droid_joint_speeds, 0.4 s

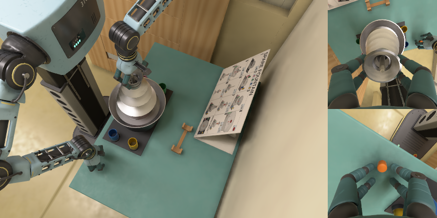R joints 14 68 -82 111 25 -45 -51, 216 -284 21, 7 4 -100, -50 87 0, 32, tips 19 -24 131, 19 24 131, -19 24 131, -19 -24 131. L joints 107 16 -106 127 -83 72 3, 272 -2 348, 0 0 -100, -26 -97 0, 60, tips 19 37 131, 19 -39 131, -19 -38 131, -19 35 131. Torso joints 860. Base. Camera 570 -400 1143, -16 38 -91, 91 42 1

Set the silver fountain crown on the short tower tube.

[0.00, 0.00, 0.00, 0.00, 0.00, 0.00, 0.00, 0.72, 0.000, 0.000, 0.000, 0.000, 0.000, 0.000, 0.000, 0.000, 0.000, 0.000, 0.000, 0.000, 0.00, 0.00, 0.00, 0.00, 0.00, 0.00, 0.00, 0.22, 0.000, 0.042, 0.000, 0.000, -0.046, 0.000, 0.000, -0.044, 0.000, 0.000, 0.049, 0.000, 0.000, 0.000, 0.000, 0.000]
